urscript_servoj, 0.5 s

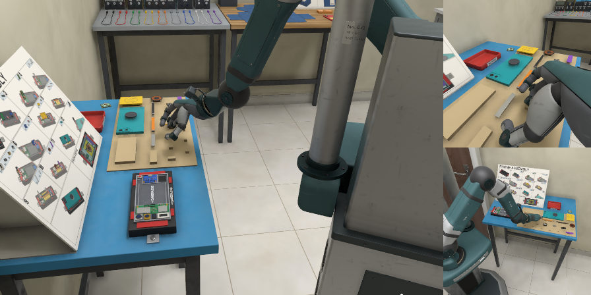R joints -80 39 120 -33 57, 126 591 44, -42 54 -73, 79 62 0, 36, tips 15 11 112, 15 82 113, 6 43 74. Torso joints 600. Base. Camera -661 171 542, 81 26 -53, 32 -95 3
servoj([-1.3990, 0.6813, 2.0863, -0.5738, 0.9939])
rq_move(159)
set_thumb([0.015, 0.011, 0.112])
set_index([0.015, 0.082, 0.113])
set_middle([0.006, 0.043, 0.074])
set_torso([0.600])
set_base([0.000, 0.000, 0.0000])

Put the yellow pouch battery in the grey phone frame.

servoj([-1.3185, 0.7822, 1.8437, -0.4308, 0.9930])
rq_move(157)
set_thumb([0.015, 0.010, 0.112])
